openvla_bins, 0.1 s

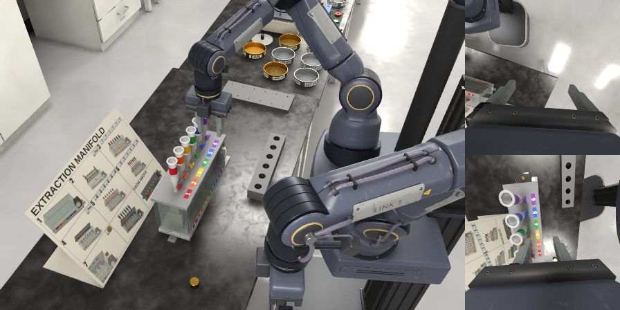R -60 -69 1209, 0 70 72, 94 24 -23, 44. L 79 228 734, 0 70 71, -8 71 -70, 110. Base. Camera 1115, 0 -70 -71

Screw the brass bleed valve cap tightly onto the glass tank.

129 146 124 128 128 128 101 128 128 128 128 128 128 255 128 128 128
